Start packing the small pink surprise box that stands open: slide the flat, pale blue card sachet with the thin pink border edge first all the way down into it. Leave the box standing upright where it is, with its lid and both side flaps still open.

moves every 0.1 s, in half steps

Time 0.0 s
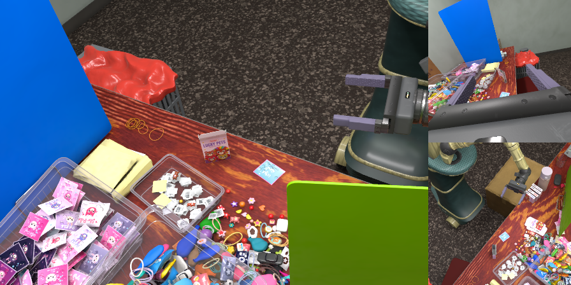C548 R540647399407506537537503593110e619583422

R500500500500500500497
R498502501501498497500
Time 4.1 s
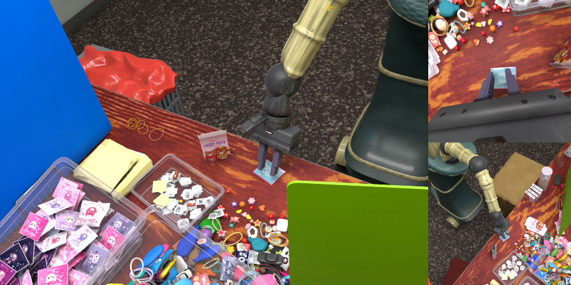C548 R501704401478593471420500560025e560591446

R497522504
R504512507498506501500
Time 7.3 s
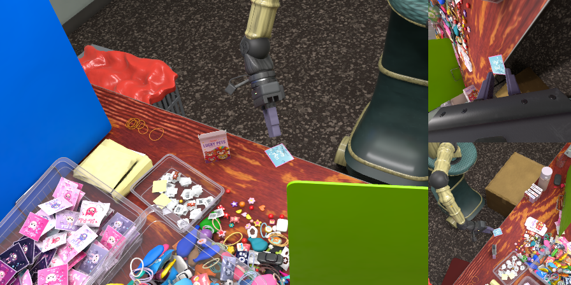C548 R509702428514566426478575562025e534597497

R504506516468504485500
R501508515467506487500
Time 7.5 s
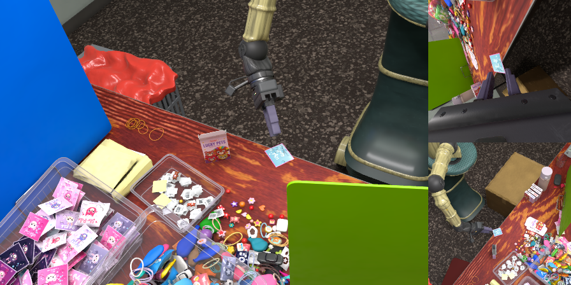C548 R510703429516555418483583553025e531603503

R502510513465506488500
R501510511465506488500
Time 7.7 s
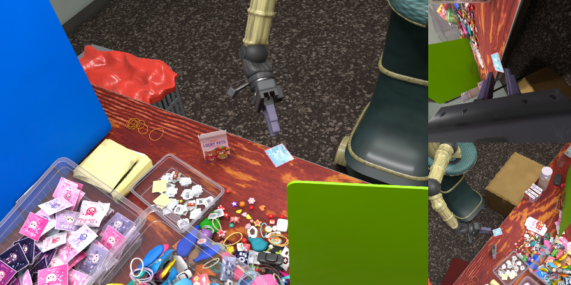C548 R510704431516543411488590542025e530611510

R501508506465508488500e493580553
R501510502466508490500
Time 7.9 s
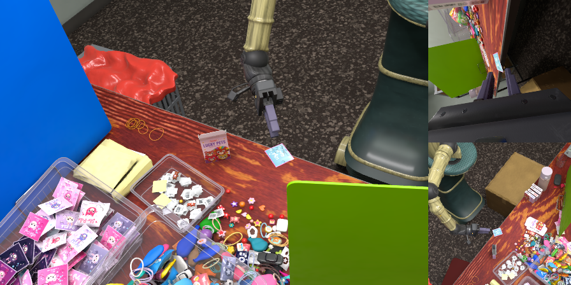C548 R510705431515531406493595530025e529619515

R500510500465508493500
R498510492466510494500
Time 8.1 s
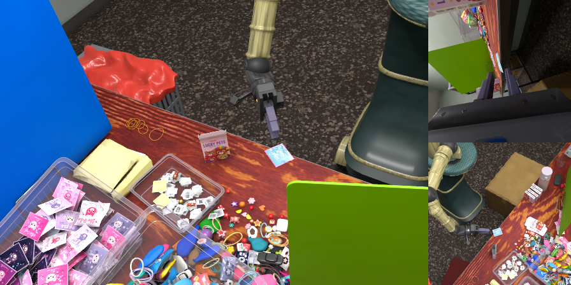C548 R510706431513518403496598518025e529628519

R500510487471510495500
R500508482478508495500
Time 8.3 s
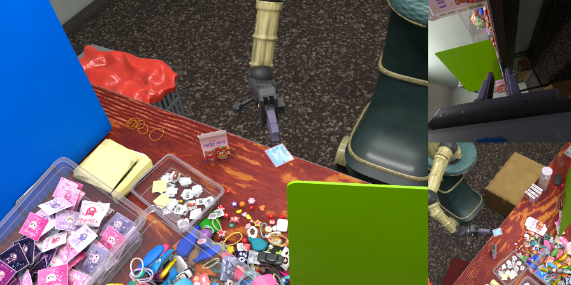C548 R510707430510507401499600507025e529637521

R500506478485504496500
R502504481493502499500
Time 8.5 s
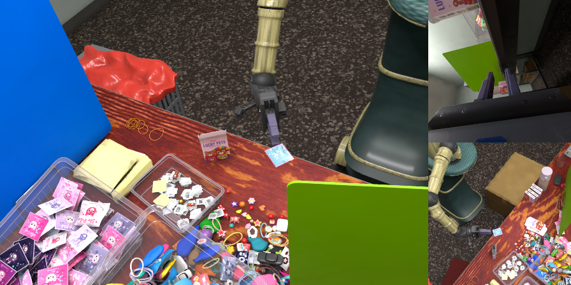C548 R510708427508500400500600500025e530642520

R503500487
R499498494
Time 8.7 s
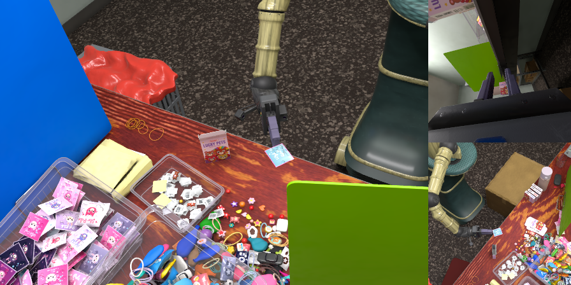C548 R510708426508499400500600499025e530643519

hold
hold
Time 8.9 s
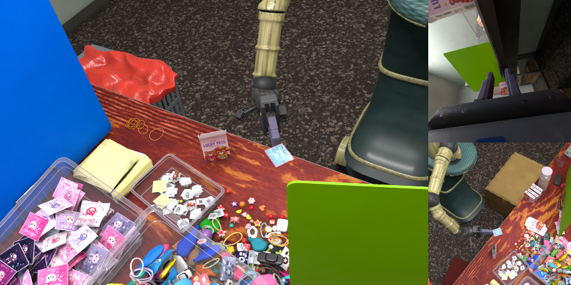C548 R510708426508499400500600500025e530643519

hold
R506502490
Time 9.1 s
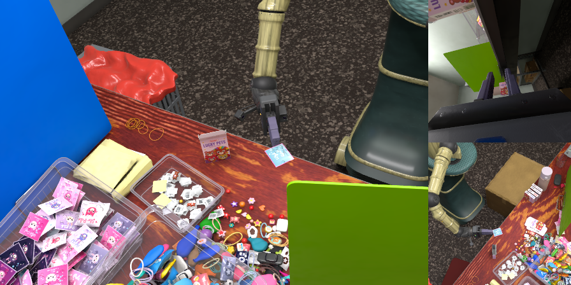C548 R510708426508500400500600500025e530643519

R511504481500500500475
R511504486
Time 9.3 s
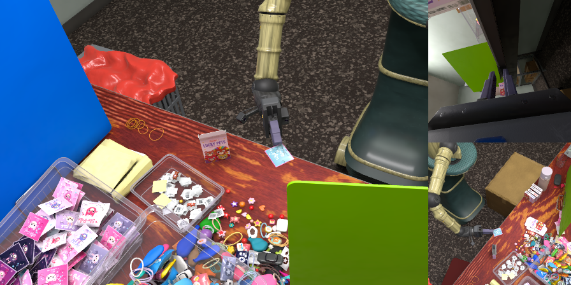C548 R511708423508499400500600499006e530643518

hold
R503502501503500501500
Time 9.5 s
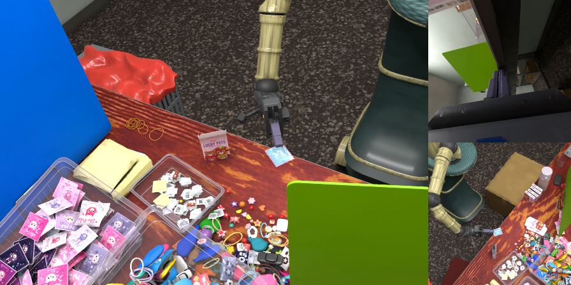C548 R512708423508499400500600499001e530643518

R500500500
R498486501504500500500
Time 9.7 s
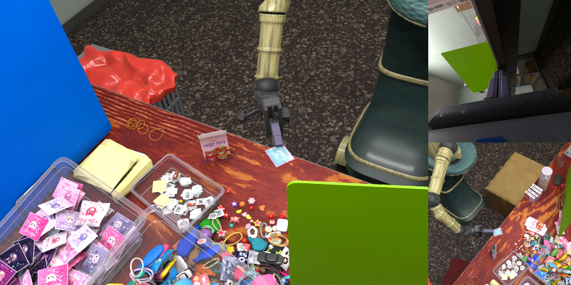C548 R512708423508501400500600501001e530643518

R497468499507502501500
R493444499516504505500e495422518
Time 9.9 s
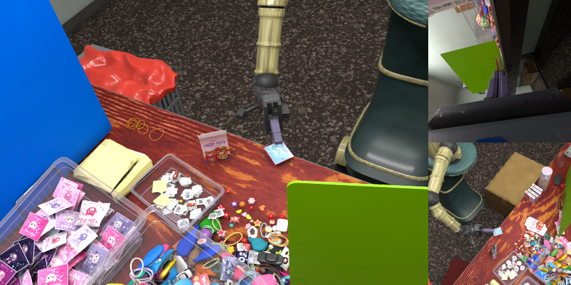C548 R511704423507504400499600504001e529638518

R491428500526504507500
R485420501531504509500
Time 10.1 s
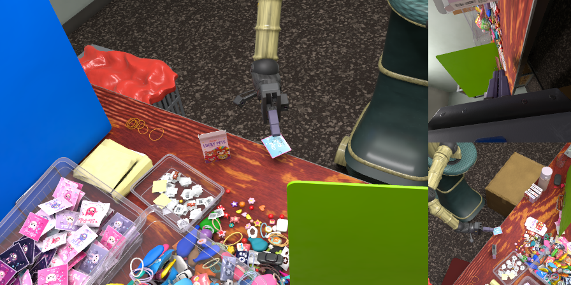C548 R510695423505515401496599515001e529626520

R483426497534504510500
R478432495537504511500
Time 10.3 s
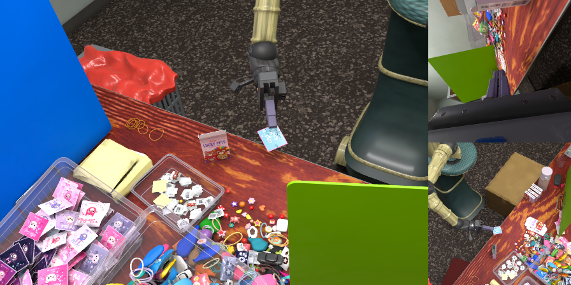C548 R508690423503525403494597524001e530612519

R474434497538504510500
R470438497538504510500
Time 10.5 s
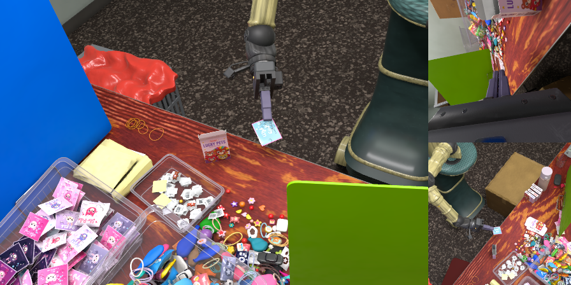C548 R505683423500538408491592538001e533598515

R467444496537504511500
R467450496537506511500
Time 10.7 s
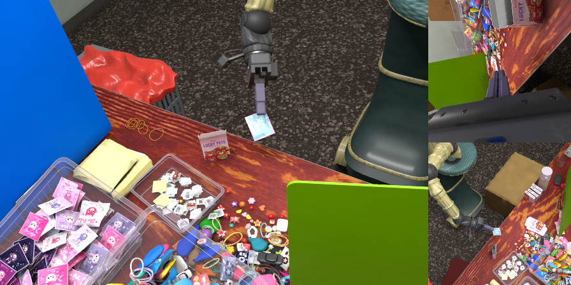C548 R501675422496554416487583554001e538586508

R465454497537506511500
R462456496537504511500
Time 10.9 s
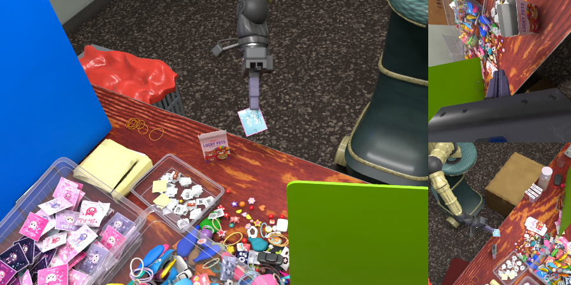C548 R497670422492565424485575565001e543577501

R460462495537504511500
R460468495537506511500
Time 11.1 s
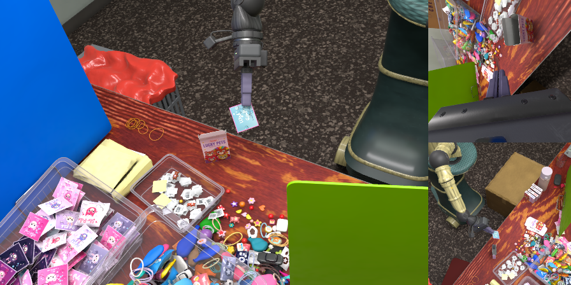C548 R492666422488574434483564575001e548571491

R461474497539506512500
R462480496539506512500
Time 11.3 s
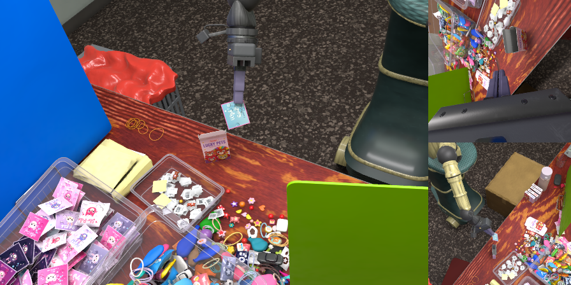C548 R488663422483582445483552584001e553568482

R462486496537506511500
R465494497537506511500
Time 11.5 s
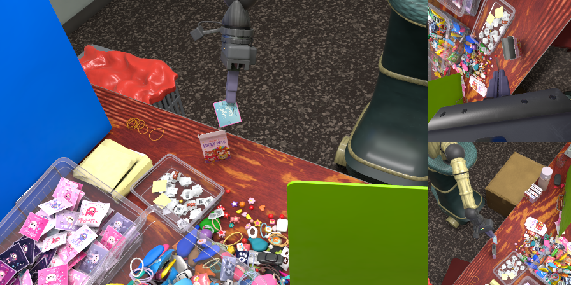C548 R484662421478588457483540590001e558568472

R466500499538506510500
R468506498538506510500e529544405
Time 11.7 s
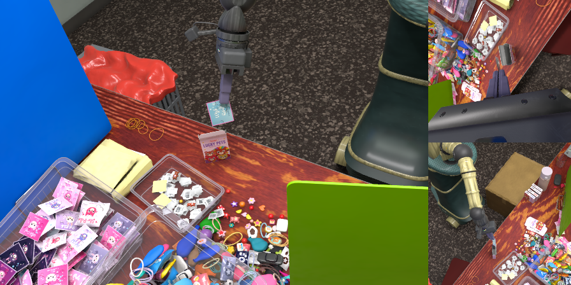C548 R480661421474592470484526595001e561571463

R470516499537504511500e529556405
R476524496529504510500e519560421
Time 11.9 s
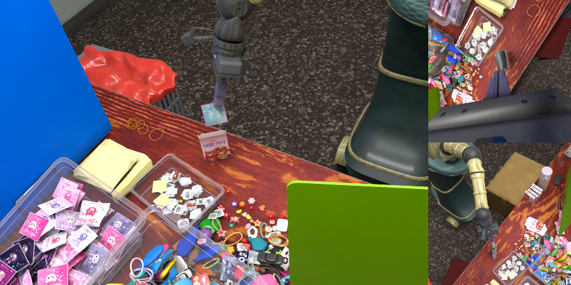C548 R477663421471594480484516597001e564576453

R479528497521502507500e510556444
R487524500513502503500
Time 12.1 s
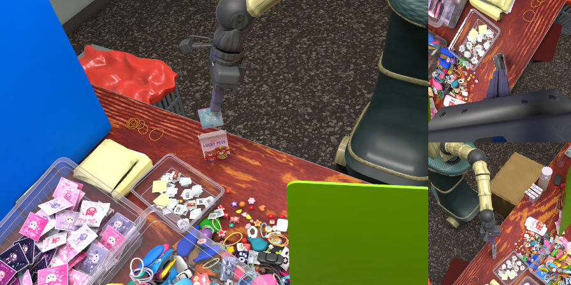C548 R475666421468594489485506599001e565582447

R494516501
R496508502
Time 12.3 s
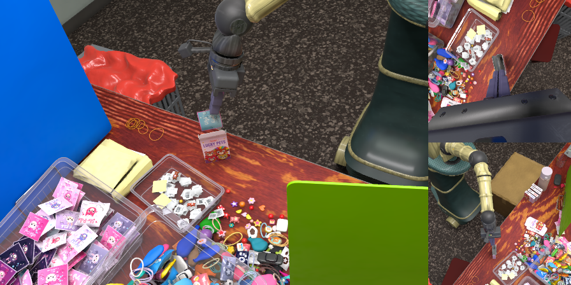C548 R474667421468594490486505599001e564585445

hold
hold
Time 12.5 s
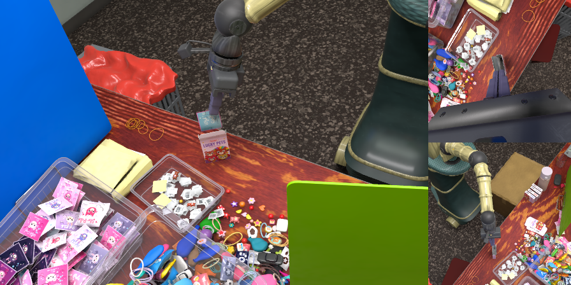C548 R474668421468594490486505599001e564585445

hold
hold
R500506500
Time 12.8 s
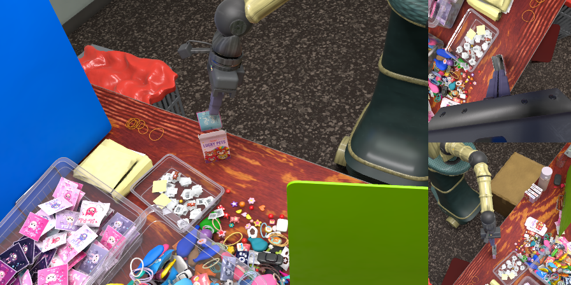C548 R474668421468594490486506599001e564585445

R499514503501500502500
R499526503
